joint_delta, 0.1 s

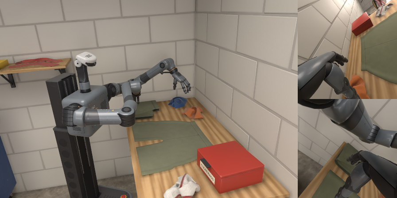R joints 88 3 -65 105 85 -62 2, 234 305 165, 0 1 -100, -43 90 1, 96, tips 17 -13 122, 29 106 123, 6 107 125, -18 107 121. L joints 18 76 15 100 85 -86 -18, 546 484 247, 7 12 -99, -87 49 0, 96, tips 17 13 122, 29 -106 123, 6 -107 125, -18 -107 121. Torso joints 566. Base. Camera 849 -1147 844, -30 88 -37, 95 30 -6

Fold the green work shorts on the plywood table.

Rt500500500i500500500m500500500r500500500 L519478476479531496408500
